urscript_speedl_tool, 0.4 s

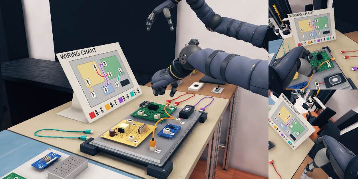R 127 85 1246, 0 100 0, -96 0 28, 96, tips 15 -12 123, 21 106 124, 4 106 125, -13 107 122, -28 104 102. L 115 287 850, 20 86 47, 90 3 -43, 14, tips 15 -26 125, 15 -67 126, 7 -43 74, -10 -40 66, -22 -39 60. Camera 425, 0 31 95, 100 0 0

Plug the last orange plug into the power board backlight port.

speedl(in_tool([0.000, 0.000, 0.000, 0.00, 0.00, 0.00]), a=5) # right
rq_move(0) # right
set_thumb([0.000, 0.000, 0.000]) # right
set_index([0.000, 0.000, 0.000]) # right
set_middle([0.000, 0.000, 0.000]) # right
set_ring([0.000, 0.000, 0.000]) # right
set_little([0.000, 0.000, 0.000]) # right
speedl(in_tool([0.111, -0.027, 0.179, 0.03, -0.10, -0.06]), a=5) # left
rq_move(218) # left
set_thumb([0.000, 0.000, 0.000]) # left
set_index([0.000, 0.000, 0.000]) # left
set_middle([0.000, 0.000, 0.000]) # left
set_ring([0.000, 0.000, 0.000]) # left
set_little([0.000, 0.000, 0.000]) # left
